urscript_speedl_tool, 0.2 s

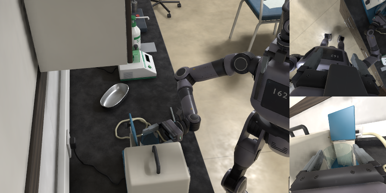R 25 1164 1060, -86 -3 -51, -51 0 86, 94. L 467 830 1067, 0 100 0, -80 0 60, 94. Camera 2161, 0 66 75, 100 0 0

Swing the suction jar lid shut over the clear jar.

speedl(in_tool([0.126, 0.000, -0.036, 0.00, 0.00, 0.00]), a=5) # right
rq_move(0) # right
speedl(in_tool([0.000, 0.000, 0.000, 0.00, 0.00, 0.00]), a=5) # left
rq_move(0) # left
